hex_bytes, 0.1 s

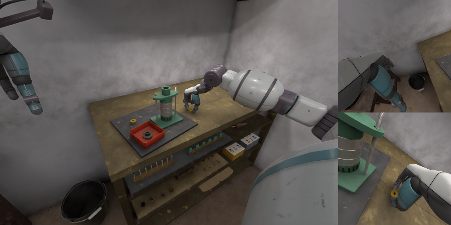R 126 428 727, 0 100 0, -58 0 81, 11, tips 22 33 151, 27 76 152, 8 54 89. L -361 166 330, 0 100 0, 79 0 -61, 119, tips 22 14 152, 30 -130 154, 6 -130 154. Camera 448, 0 53 85, 100 0 0

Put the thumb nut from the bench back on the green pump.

800800800800800800C598037F27FD809824803800800800800800800800800800000800800800800800800800800800
